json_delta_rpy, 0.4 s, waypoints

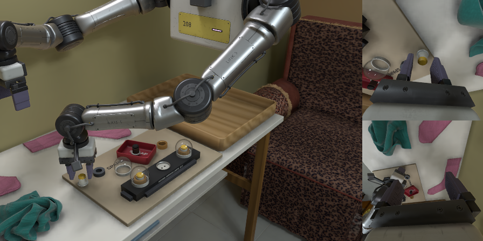R 646 -213 282, 0 0 -100, 0 -100 0, 94. L 565 -64 63, -1 0 -100, 71 -70 -1, 40. Base. Camera 990 679 683, -67 -57 -48, -65 76 1

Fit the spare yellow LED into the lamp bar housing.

{"left": {"position": {"x": -0.3, "y": -0.1, "z": -18.7}, "rotation": {"roll": 0.0, "pitch": -0.1, "yaw": -0.1}}}
